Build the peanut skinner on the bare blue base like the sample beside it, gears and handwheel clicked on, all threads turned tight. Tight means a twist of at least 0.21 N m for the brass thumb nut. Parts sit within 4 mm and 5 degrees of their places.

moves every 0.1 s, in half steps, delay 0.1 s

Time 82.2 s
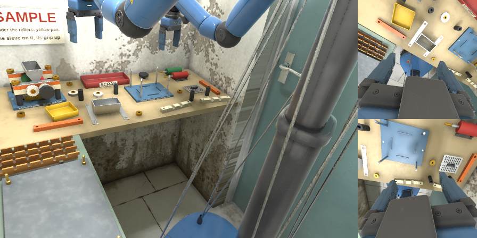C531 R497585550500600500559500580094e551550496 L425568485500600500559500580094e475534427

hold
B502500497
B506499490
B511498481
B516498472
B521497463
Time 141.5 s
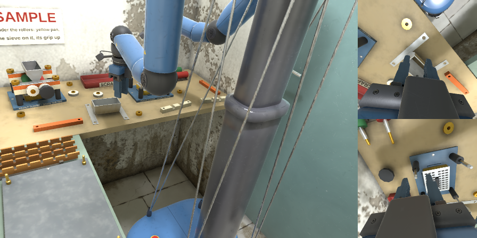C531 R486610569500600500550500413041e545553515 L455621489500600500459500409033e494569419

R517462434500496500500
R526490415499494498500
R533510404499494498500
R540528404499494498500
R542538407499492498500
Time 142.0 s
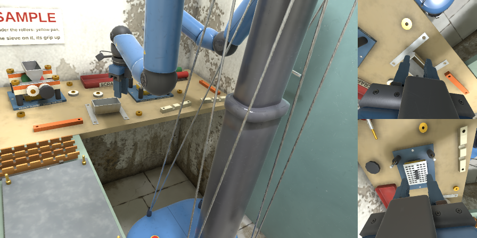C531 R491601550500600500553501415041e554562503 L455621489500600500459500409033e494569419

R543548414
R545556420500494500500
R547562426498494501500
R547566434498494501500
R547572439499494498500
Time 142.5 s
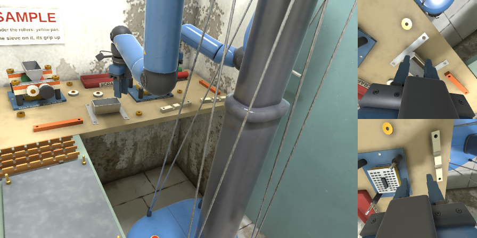C531 R504615526500600500558500419041e573569487 L455621489500600500459500409033e494569419

R541574446499494498500
R529566463
R514552482
R505528494
R502508499
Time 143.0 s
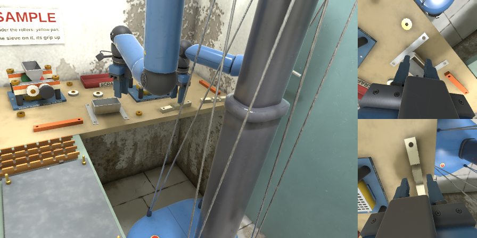C531 R513634514500600500562500421041e585569480 L455621489500600500459500409033e494569419

hold
hold
R500514500
R498530501
R498534501
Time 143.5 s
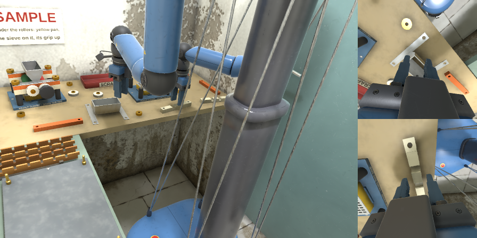C531 R513636514500600500562500421041e585569480 L455621489500600500459500409033e494569419

R500530500
R500516500
R500504500
hold
R500500500501500502460
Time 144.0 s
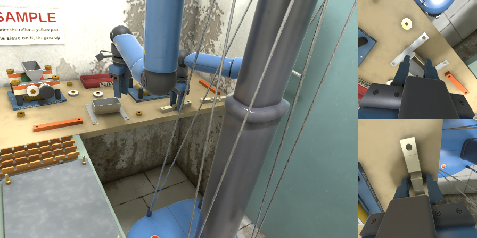C531 R513642514500600500562499421041e584569480 L455621489500600500459500409033e494569419

hold
hold
hold
hold
hold
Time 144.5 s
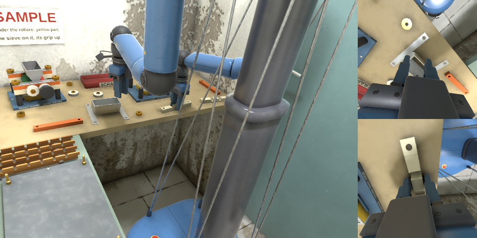C531 R513642514500600500562500421025e584569480 L455621489500600500459500409033e494569419

hold
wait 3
R498472501
R495444504
R486432511499502498500
R475430519499506498500
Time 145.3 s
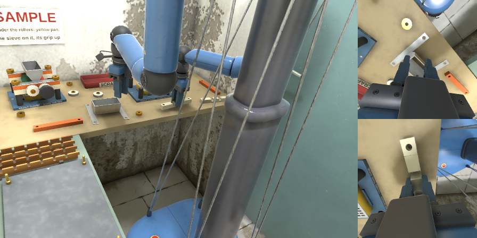C531 R513636515499600500562500421022e585569480 L455621489500600500459500409033e494569419

R459430532500508500500
R446434541500508500500
R436440549500508500500
R430444553500508500500
R430452553500506500500
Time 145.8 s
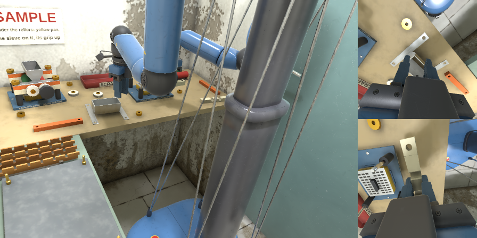C531 R500618524500600500556500417022e571568487 L455621489500600500459500409033e494569419

R438462547500506500500
R459488532
R478512517
R492514506
hold
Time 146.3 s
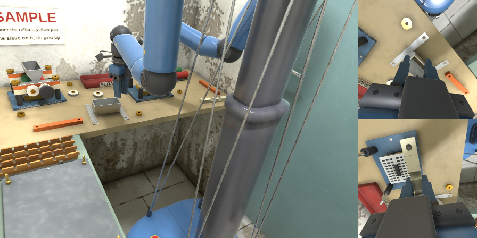C531 R486612535500600499552499415022e555564496 L455621489500600500459500409033e494569419

hold
hold
hold
R500504500
R502508499
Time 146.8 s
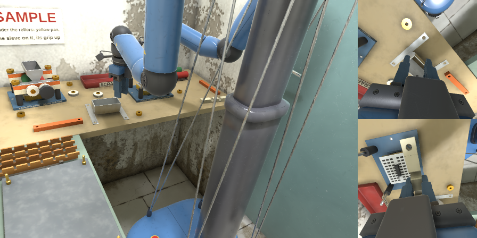C531 R486613535500600500552500415022e555564496 L455621489500600500459500409033e494569419

R502508499
R500508500
R500508500
R500508500
R500510500
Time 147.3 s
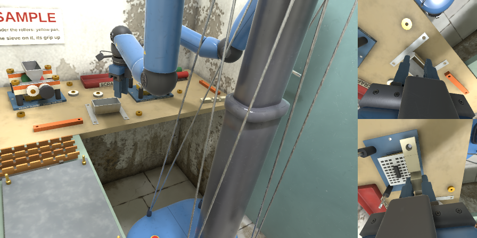C531 R486615535500600500552500415022e556564496 L455621489500600500459500409033e494569419

R500510500
R500508500
R502506499
R502504499
hold
